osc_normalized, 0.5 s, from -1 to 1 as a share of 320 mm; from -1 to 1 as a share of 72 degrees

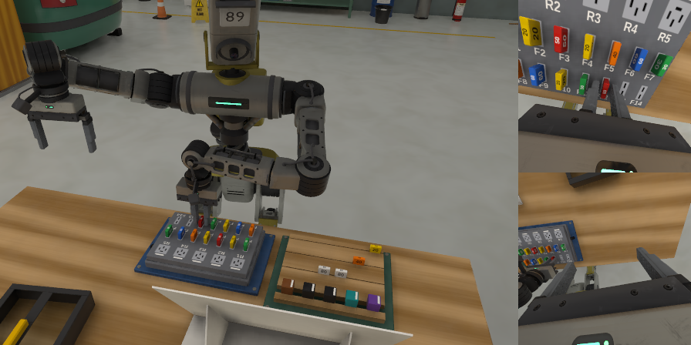R 400 -330 315, 0 0 -100, 0 -100 0, 110. L 323 -45 58, 0 0 -100, -11 -99 0, 21. Base. Camera 1177 208 790, -83 -9 -55, -12 99 1

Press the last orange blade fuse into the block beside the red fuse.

[0.000, 0.000, 0.000, 0.000, 0.000, 0.000, -1.00, 0.003, 0.005, 0.090, 0.000, 0.000, 0.000, 0.62, 0.000, 0.000, 0.000]
